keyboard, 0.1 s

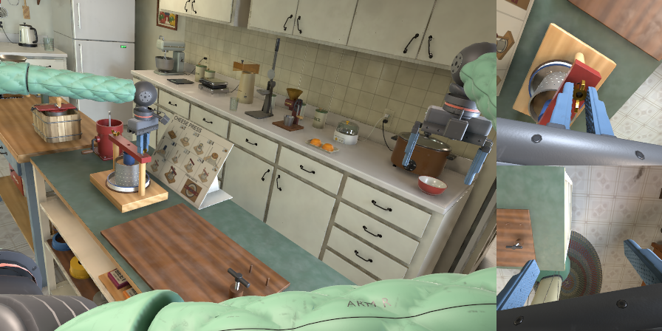R 435 234 639, 0 100 0, 88 0 -48, 110. L -321 514 1166, 0 100 0, -45 0 -89, 17. Base. Camera 749, 6 41 91, 99 -15 0

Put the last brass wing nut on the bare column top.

L> f2 s1 x17
